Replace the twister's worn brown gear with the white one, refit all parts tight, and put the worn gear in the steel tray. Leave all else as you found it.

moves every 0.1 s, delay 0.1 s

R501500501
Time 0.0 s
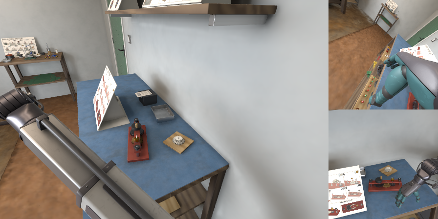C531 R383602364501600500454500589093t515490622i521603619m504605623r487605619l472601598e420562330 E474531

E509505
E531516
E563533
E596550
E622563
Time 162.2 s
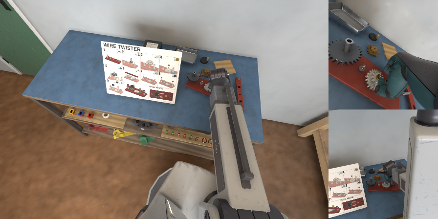C563 R571690391501600499547500588011t518527606i517569609m506537589r491531578l482532570e560635340 E534563

Rt499468514i505529508m500560531
Rt497474506i505517502m501549516
Rt497485501i504510499m501532503
Rm501515499
hold
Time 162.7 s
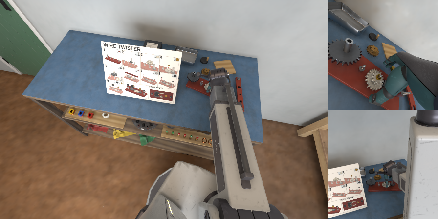C563 R571690391501600499547500588093t516492622i523602620m506600623r491531578l482532570e560635340 E534563

R501498500500499500500t499499500
R496490503500495500500
R488481507500489501500t500502500i500498501m500498500
R476478513500478501500t500505500i500495502m500495500
R466480519500469500500t500508500i500493502m500491500
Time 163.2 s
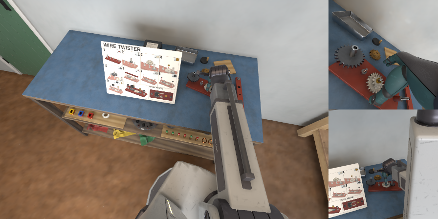C563 R567685393500600499535501594093t515491622i523603619m506604623r491531578l482532570e560631341 E534563

R462480522500465500500t500510500i500491503m500490500
R462482521500465501500t500510500i500490503m500489500
R467489519501469501500t500510500i500491502m500489500
R474498515501476502500t500510500i500491501m500489500
R486501508500486502500t500509500i500491501m500489500
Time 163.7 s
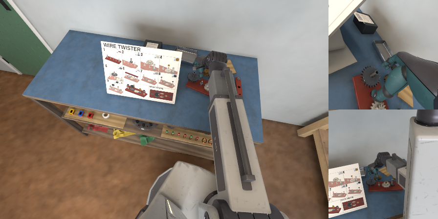C563 R548677403502600499476501597068t515506622i523589623m506588623r491531578l482532570e557624351 E534563

R496500503t500507500i500490500m500489500
Rt500506500i500491500m500489500
Rt500506500m500489500
Rt500506500i500494500m500494500
Rt500507500i500493500m500495500
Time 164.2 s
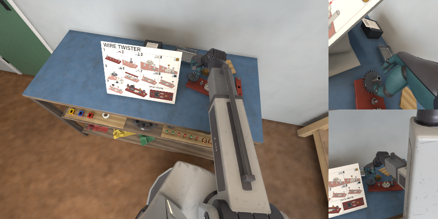C563 R545677404500600499469501595041t515517623i523576623m506571623r491531578l482532570e557624355 E534563

Rt500507500i500492500m500497500
hold
Rt500505500
R501501500t500503499i500498499m500498499l501500500
R501505500t500503500i500500499m500500499
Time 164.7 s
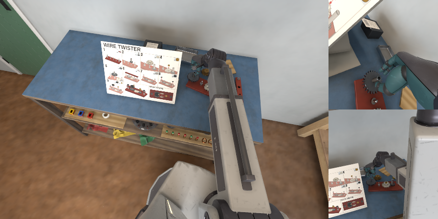C563 R545677404500600499469501595026t515526622i523567623m506567623r491531578l482532570e557624355 E534563

R502508500t500502500
R502508500i500501500m500501500
R501507500
R501506500
R502506500
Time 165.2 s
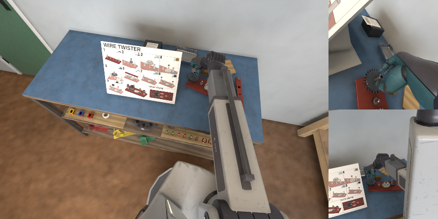C563 R545681404500600499469501595025t516528622i523567623m506567622r491531578l482532570e557627355 E534563

R502506500
R501505500
R501505500
R501505500t499504499i500499500m500498500
R501504500t499506499i500497500m500496500
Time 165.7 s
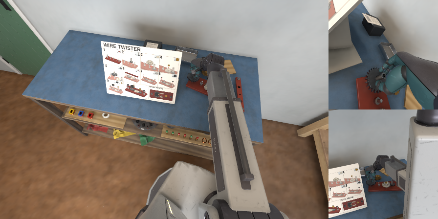C563 R545684404500600499469501595024t516528622i523567623m506567622r491531578l482532570e557630355 E534563

R501503500
Rt500504500i500497500m500496500
Rt500503500i500497500m500496500
Rt500498500i500497500m500496500
Rt500498500i500496499m500496500
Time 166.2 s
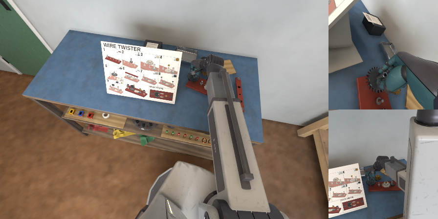C563 R545686404500600499469501595014t515533622i523563623m506561622r491531578l482532570e557631355 E534563

Ri500496499m500496500
Rm500496500
Ri501500500m500501500
Ri500501500
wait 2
Ri500502501
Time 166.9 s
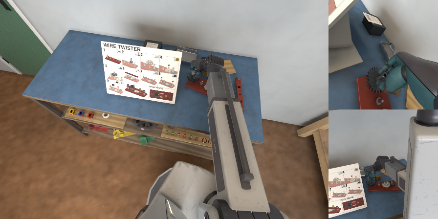C563 R545685404500600499469501595013t515531622i523560622m506560623r491531578l482532570e557631355 E534563

Rt501508498m500497499r500500499
Rt500502500i500503501m500499500
Ri500499500m500496500
Ri500495499m500501500
hold
Ri500495499m500501500
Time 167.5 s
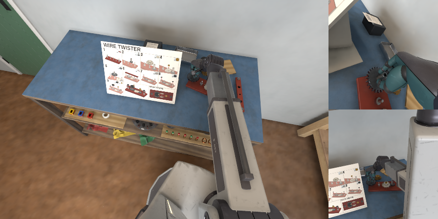C563 R545685404500600499469501595012t515533622i524560622m506559623r491532578l482532570e557631355 E534563

Rt500504499i500499500m500498500
Rt501509497i499497499m500495498r500499497l501500499
Rt501510497r500499496l501499496
R501500500500499500500t501510497i499495499m500495498r500499496l502499496
Rt501512496i499494499m500495498r500499496l502499496
Rm499494498r500499496l502500496
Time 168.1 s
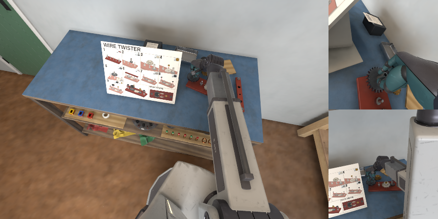C563 R545686404500600499468501595009t515535622i524558622m506558623r491531575l483531566e557631355 E534563

Rt501513495i499493498m499493497r500499496l501499496
Ri499494498r500499496l501499496
R502498500r500499496l500500497
R502494500
R501489500t502514495i498493498r500499496l500501498
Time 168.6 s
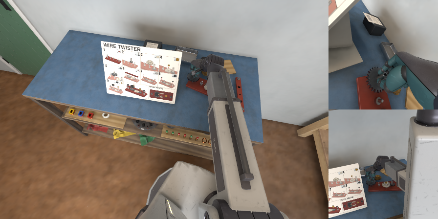C563 R545685404500600499468501595007t515535621i524557622m506558623r492529570l484530560e557631355 E534563

R501486500t502515494i498493498m500492497r500499496
R501484500t502517493i498492497m500491496r500500496l500501498
R501483500t501518493i498491497r500500497
R503482499500504500500r500500497
R507482497500511500500r500500497
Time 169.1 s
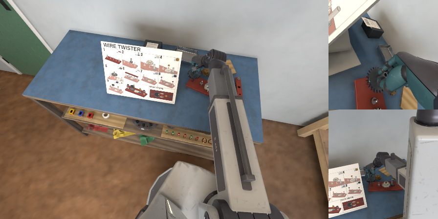C563 R545678404500600499469501595007t515536621i524557622m506558623r492528565l483531557e557625354 E534563

R512485494500519500500
R517494491500529500500
R520504489500535500500
R521510489500536500500
R519515490500532499500
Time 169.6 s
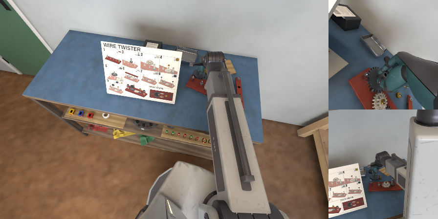C563 R553675400500600499516501599007t515536621i524557622m506558623r492528564l483531556e554621348 E534563

R514522493500524499500
R508521496500515499500
R504511498
hold
hold
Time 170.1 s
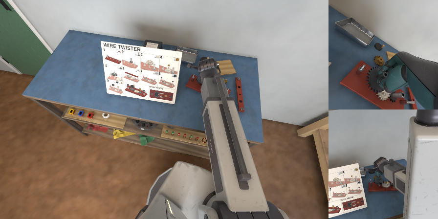C563 R558683397500600499546500589007t515536621i524557622m506558623r492528564l483531556e550629346 E534563

R501502500500499500500
R501504500499497500500
R501505499
R501504500500499500500t500517493m500490495
R501504500
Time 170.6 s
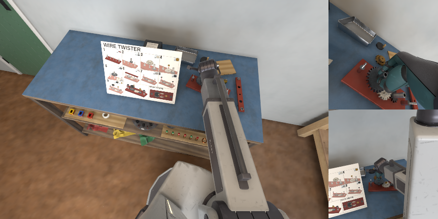C563 R558685397501600499544501590007t515536621i524557622m506558623r492528564l483531556e550630346 E534563

R501504500
hold
hold
hold
R501503500500502500500
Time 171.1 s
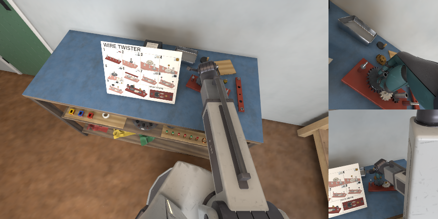C563 R558687397501600499544501590007t515536622i524557622m507558623r492528564l483531556e550632346 E534563

R501507500500504500500
R501508500
R501505500
R501502500
hold
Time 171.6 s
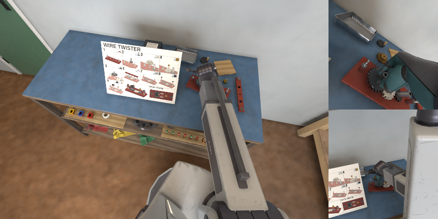C563 R558690397501600499547501588007t515536622i524557622m507558623r492528564l483531556e550635347 E534563

hold
R501500500t500509497i499496499m499495498r500500499
Rt500501500i500501500m500500501r500500501
Rt500499500m500501500r499500500
Rr500500499
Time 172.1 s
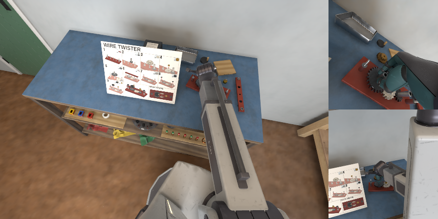C563 R558690397501600499547501588009t515535622i524559622m507559624r492528565l483531556e549635347 E534563

Rt500500499i500501500m500501499r500500499
Rt500499500
Rt500495499i500505500m500505499r500500501
Rt500493500i500508501m500508500r500501506l499501504
Rt500495500i500508501l500500506
R502497500t500498501m500503501l500500507
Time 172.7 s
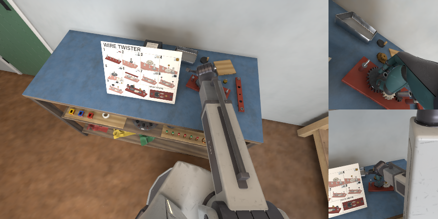C563 R558690397501600499547501588020t515530621i524564622m507565622r492528566l483532557e549635347 E534563

R502486500t500497500i500506500m499503500r499502508l500500510
R504475499500502500500t500494500i500508500m499506500l500500506
R519476495500511500500t500492500i500509500m500508500l500500505
R536485490500520500500i500505500l500501502
R545494487500526500500i500501500m500503500l500501502
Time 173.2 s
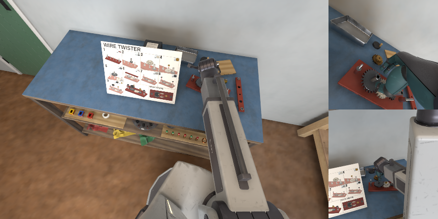C563 R562682396501600499553500585037t515522622i524575623m506573623r491531577l482531568e551628347 E534563

R549500485500529500500l500501502
R552503485500530500500
R551505485499530499500
R551508485499530499500
R549512486499529499500
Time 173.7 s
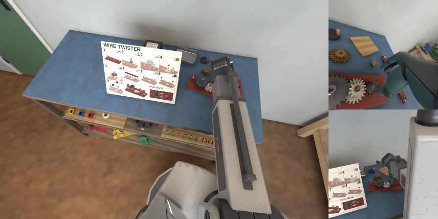C563 R587682389500600499588501547042t515519622i524576623m506576623r491531578l482532570e563628348 E534563

R549517486499529499500
R546519487500527499500
R539517489500523499500
R530514491499517499500
R517509495499510499500
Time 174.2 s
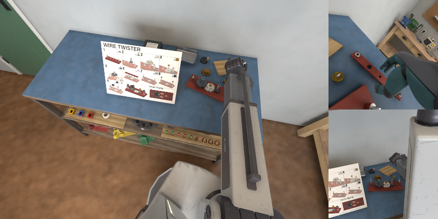C563 R611690382500600499600500498042t515519622i524576623m506576623r491531578l482532570e579635355 E534563

hold
hold
R501500500
R501501500
R501507500
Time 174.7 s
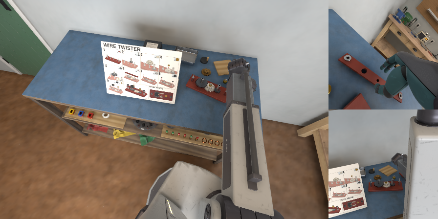C563 R615692380501600499599499489042t515519622i524576623m506576623r491531578l482532570e582637357 E534563

R501513500500500501500
R501515500
R501514500t500502500i500499500m500498500
R501511500t500505500i500495500m500494500
R501509500
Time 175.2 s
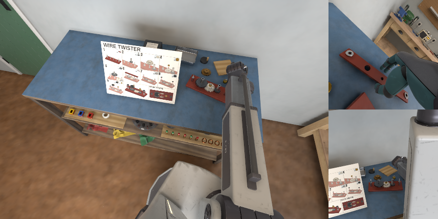C563 R615699381500600498599500489041t515520622i524576623m506575623r491531578l482532570e583642357 E534563

Rt500505500i500495500m500494500
R501502500500499500500t500504500i500495500m500494500
Rt500504500m500494500
R501500499t500499500i500495500m500494500
Ri500495500m500500499
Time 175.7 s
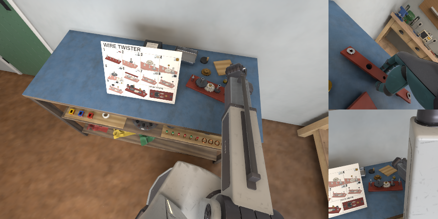C563 R615700381500600498600500490028t515525622i524568623m506567624r491531578l482532570e582644357 E534563

Rt500503499i500499500m500497499
Rt501511497i499498499m500495498r500500498l500500499
Rt501518495i499495498m500491497r500499496l501499497
R501499500t502520494i499491498m499489496l502499496
R501499500r500499496l502500496
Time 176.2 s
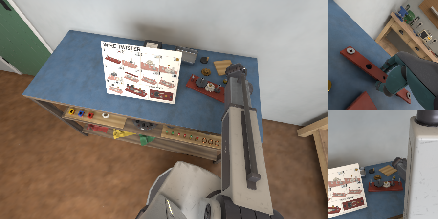C563 R615700380500600498600500490026t515526622i524567623m507566623r491531576l482532568e582644357 E534563

Rr500499496l502500496
Rm500489496r500499496l501499496
R501497500r500499496l501499496
R501494500r500499496l500499496
R499489500500499500500r500499496
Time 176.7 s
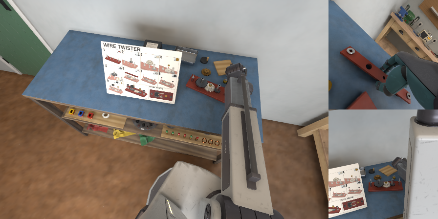C563 R615700380500600498600500490025t515526622i524566623m507566623r492529571l484530561e582644357 E534563

R494484501500496500500t501519494r500499496l500500498
R488479503500490500500r500500496l500501498
R481477505501485500500
R474475507501480501500r500500496
R468471508500476501500
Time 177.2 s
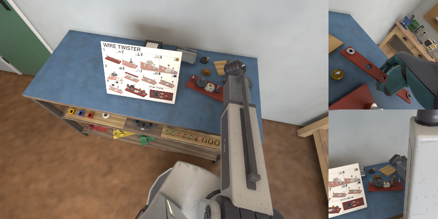C563 R608690382500600499600500508025t515526622i524566623m507566623r492529566l483531557e578636353 E534563

R463472509500472500500
R457479511500467500500
R454487512500465501500
R454491512501465501500
R459493511501468501500
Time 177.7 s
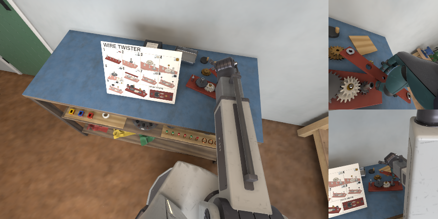C563 R585680388501600498579501561025t515526622i524566623m507566623r492528565l483531556e565626345 E534563

R464494510501472501500
R473500507501478501500
R483508504500486501500
R491509503500492501500
R497504502
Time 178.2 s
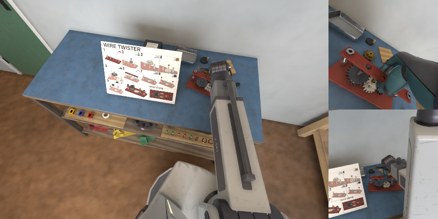C563 R570681391501600499548501588025t515526622i524566623m507566623r492528565l483531556e559626341 E534563

hold
hold
hold
R501502500500500501500
R502505500
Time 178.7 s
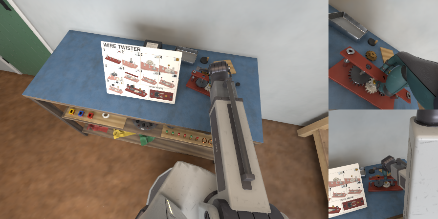C563 R569682392501600499546501589025t515526622i524566623m507566623r492528565l483531556e559627341 E534563

R502506500
R501505500
R501503500
hold
hold
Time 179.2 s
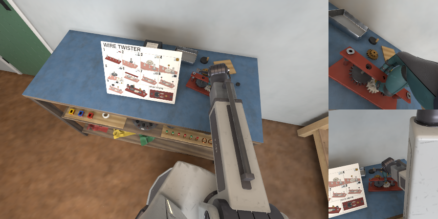C563 R569685392500600499546501589025t515526622i524566623m507566623r492528565l483531556e559630341 E534563

hold
hold
R501499500
R501501500
R501502499
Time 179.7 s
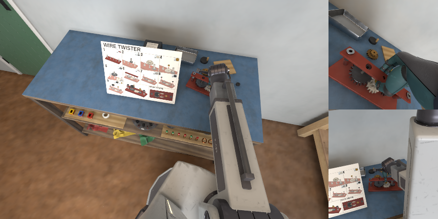C563 R569685392500600499546501589025t515526622i524566623m507566623r492528565l483531556e559630341 E534563

R501502499
R501502500
R501504500
R501506500
R501507500
